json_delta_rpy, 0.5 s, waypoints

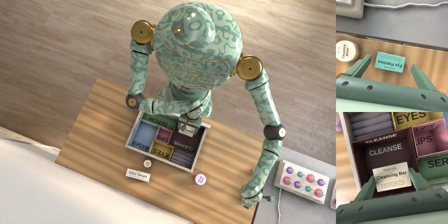R 368 85 858, 34 1 -94, -1 -100 -1, 79. L 577 502 839, 3 33 -94, 99 -10 0, 100. Base. Camera 609 74 2094, -23 -9 -97, -35 94 -1

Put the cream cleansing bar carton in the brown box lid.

{"right": {"position": {"x": 2.5, "y": -1.4, "z": -44.8}, "rotation": {"roll": 0.2, "pitch": -0.4, "yaw": 0.0}, "grip": 0.69}, "left": {"position": {"x": 0.1, "y": -0.4, "z": 0.2}}, "base": {"forward": 0.0, "left": -0.1, "turn_left": 0.0}}
